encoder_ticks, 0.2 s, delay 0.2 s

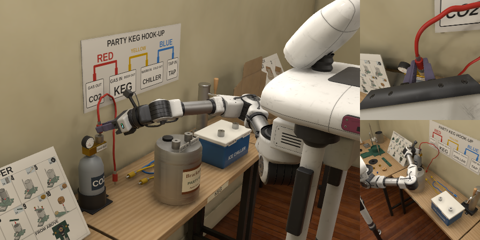R joints 53 97 -80 122 -135 53 -116, 828 137 281, 85 36 -39, 39 -92 0, 18. Torso joints 604. Base. Camera -142 1035 828, 54 -76 -36, -80 -60 4
2655,3148,1136,3431,511,2652,730,18,604,0,0,2048

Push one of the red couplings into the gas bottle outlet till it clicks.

2652,3133,1111,3430,493,2648,734,0,603,0,0,2048
